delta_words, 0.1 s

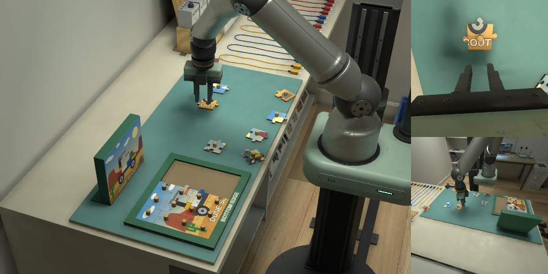R -15 1044 1528, 0 100 0, 99 0 -17, 28. Camera 1115, -1 62 79, 100 1 0

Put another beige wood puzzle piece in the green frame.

R right 11 down 3 away 36 tipaway 0
